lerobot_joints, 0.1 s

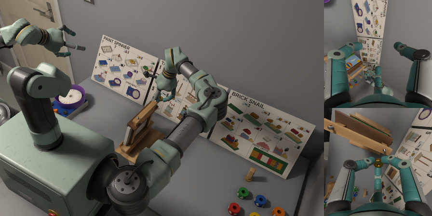R joints 98 17 -98 74 -102 91 -140, 583 -30 325, 2 20 -98, 98 -20 -2, 17, tips 0 -16 145, 16 8 146, -15 9 145. L joints 119 82 -96 129 -129 73 60, 507 361 502, 81 -14 -58, 56 51 66, 82, tips 0 49 147, 42 -24 147, -42 -24 147. Torso joints 500. Camera -224 -400 1129, 65 29 -70, 46 -88 7
{"right_j1.pos": 98.2, "right_j2.pos": 16.7, "right_j3.pos": -98.3, "right_j4.pos": 74.0, "right_j5.pos": -102.4, "right_j6.pos": 91.1, "right_j7.pos": -139.9, "right_grip.pos": 12, "right_thumb_x.pos": 0.0, "right_thumb_y.pos": -15.7, "right_thumb_z.pos": 145.2, "right_index_x.pos": 15.7, "right_index_y.pos": 7.7, "right_index_z.pos": 145.6, "right_middle_x.pos": -14.8, "right_middle_y.pos": 8.5, "right_middle_z.pos": 145.2, "left_j1.pos": 118.9, "left_j2.pos": 81.6, "left_j3.pos": -96.5, "left_j4.pos": 128.6, "left_j5.pos": -129.0, "left_j6.pos": 72.9, "left_j7.pos": 60.4, "left_grip.pos": 58, "left_thumb_x.pos": 0.0, "left_thumb_y.pos": 49.3, "left_thumb_z.pos": 146.8, "left_index_x.pos": 42.1, "left_index_y.pos": -24.5, "left_index_z.pos": 146.7, "left_middle_x.pos": -42.4, "left_middle_y.pos": -24.2, "left_middle_z.pos": 146.6, "t1.pos": 500.0}

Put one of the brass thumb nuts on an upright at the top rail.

{"right_j1.pos": 97.6, "right_j2.pos": 12.8, "right_j3.pos": -98.2, "right_j4.pos": 68.1, "right_j5.pos": -101.5, "right_j6.pos": 90.3, "right_j7.pos": -147.6, "right_grip.pos": 2, "right_thumb_x.pos": 0.0, "right_thumb_y.pos": -5.4, "right_thumb_z.pos": 139.9, "right_index_x.pos": -0.4, "right_index_y.pos": 1.7, "right_index_z.pos": 137.6, "right_middle_x.pos": -0.4, "right_middle_y.pos": 1.9, "right_middle_z.pos": 137.3, "left_j1.pos": 118.9, "left_j2.pos": 81.5, "left_j3.pos": -96.5, "left_j4.pos": 128.7, "left_j5.pos": -129.0, "left_j6.pos": 72.9, "left_j7.pos": 60.5, "left_grip.pos": 58, "left_thumb_x.pos": 0.0, "left_thumb_y.pos": 49.8, "left_thumb_z.pos": 147.0, "left_index_x.pos": 42.1, "left_index_y.pos": -24.4, "left_index_z.pos": 146.9, "left_middle_x.pos": -42.1, "left_middle_y.pos": -24.2, "left_middle_z.pos": 146.7, "t1.pos": 500.0}
